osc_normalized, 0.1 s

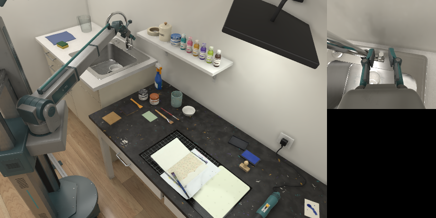R 667 929 284, 51 49 -71, 65 -76 -6, 36. Base. Camera 442 -1090 1222, 19 73 -66, 97 -24 2

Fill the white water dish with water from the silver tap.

[0.000, 0.000, 0.000, 0.000, 0.000, 0.000, 0.99, 0.000, 0.000, 0.000]
